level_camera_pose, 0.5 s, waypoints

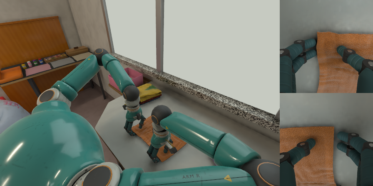R 47 579 363, -1 100 0, -83 -1 -56, 40, tips 0 -29 145, 12 28 147, -12 28 147. L -65 580 512, 0 100 0, 77 0 64, 39, tips 0 29 145, 12 -28 146, -12 -27 146. Base. Camera 598, -4 56 83, 100 8 0
R512645341499600500417499444040t500500500i500500500m500500500 L484645378500600500577500564039t500500500i500500500m500500500 B500500500

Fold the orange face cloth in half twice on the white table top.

R512645341499600500417499444036t500503500i500498500m500498500 L484646378500600500577500564035t500497500i500502500m500501500
